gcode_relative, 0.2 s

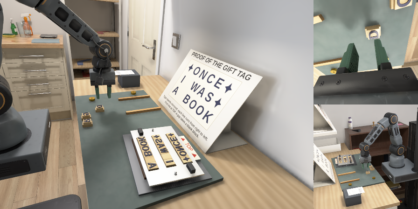R 403 91 87, 0 -1 -100, -100 6 0, 35. Base. Camera 303 -653 421, 38 81 -45, 92 -39 8

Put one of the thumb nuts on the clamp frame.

G91 G1 X-18.6 Y49.8 Z-0.9
